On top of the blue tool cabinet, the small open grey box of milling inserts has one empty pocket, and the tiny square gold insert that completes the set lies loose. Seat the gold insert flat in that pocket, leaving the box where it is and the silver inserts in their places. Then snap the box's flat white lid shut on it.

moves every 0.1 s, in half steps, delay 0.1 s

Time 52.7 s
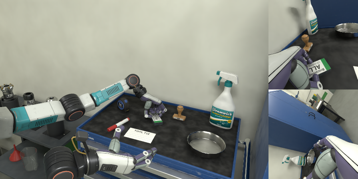C524 R504601387548491587583537458093t515490622i521603619m504605623r487605619l472601598e444677363 L529648498509589455402500479016t517478605i517428605m506465584r492469576l482468568e432623477

L500496500t500496499m500502496r500501496l502501496
L498494499t500498499i500503499m500502496r500501496
L500492497m500501496r500501496l501500497
Lm500500498l500500499
Lr500500497
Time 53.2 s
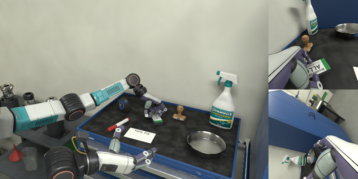C524 R504601387548491587583537458093t515490622i521603619m504605623r487605619l472601598e444677363 L529648498509589455402500479014t517477605i517428605m506467579r492471571l483469563e432623477

hold
L500498500
L500502500
L498506499
hold
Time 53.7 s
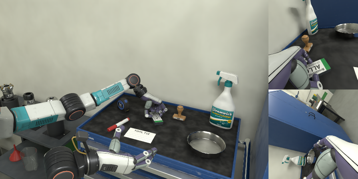C524 R505601387548491587583537458093t515490622i521603619m504605623r487605619l472601598e444677363 L530648498509589455402500479015t517477605i517428605m506467578r492470570l483469563e432623477

L497502500
hold
L500502500
L501502498
Li500502500r500500499
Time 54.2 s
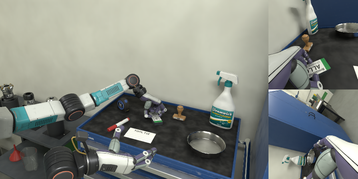C524 R504601387548491587583537458093t515490622i521603619m504605623r487605619l472601598e444677363 L529648498509589455402500479015t517477605i517428605m506467578r492470570l483469563e432623477

Lt500499500i500501500r500500499
Lt500501500i500499500r499500500
Lr499500500
Lt500501500i500498500r500500499
L497500500t500502501r501500500
L497498500i499497501
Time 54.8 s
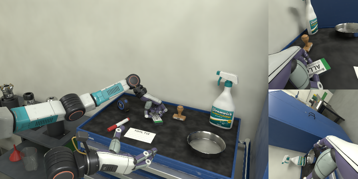C524 R504601387548491587583537458093t515490622i521603619m504605623r487605619l472601598e444677363 L529648498509589456402500479016t517479605i517427604m506467578r492470571l483469563e432623477

L499490502i499497501
L499480502500498500500
L491470505500492500500i500499500m500499502r499500501l500500502
L483462512500484500500m500498505r499499503
L478454518500476500500m500498506l500500502
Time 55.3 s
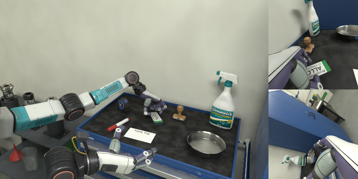C524 R504601387548491587583537458093t515490622i521603619m504605623r487605619l472601598e444677363 L527643500512589456404500473019t517480606i517425605m506466580r492470572l483469564e429624479

L474446520500472500500m500498506r499499503l500499502e463508532
L471442521500470500500r500499503l500499502
L472442524500470500500m500499502r500499503l500499502
L473444522500472500500m500499501l500499502
L473448522500472500500r500500502l500499504
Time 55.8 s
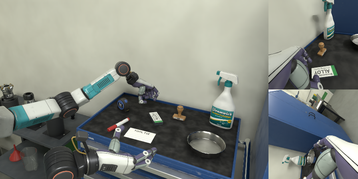C524 R504601387548491587583537458093t515490622i521603619m504605623r487605619l472601598e444677363 L521627506524589462415500447021t517480606i517425605m506464586r492469577l482468567e421625486

L474460520500476500500l500499504
L479474517500484500500
L489488511500492500500
hold
L498500499
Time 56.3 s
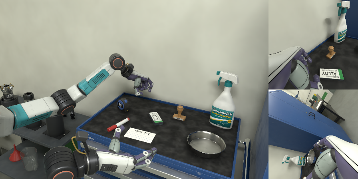C524 R504601387548491587583537458093t515490622i521603619m504605623r487605619l472601598e444677363 L516621510529589465423500436021t517480606i517425605m506464586r492469579l482468570e418623489

L498500499500500500500
hold
hold
R498498499
hold
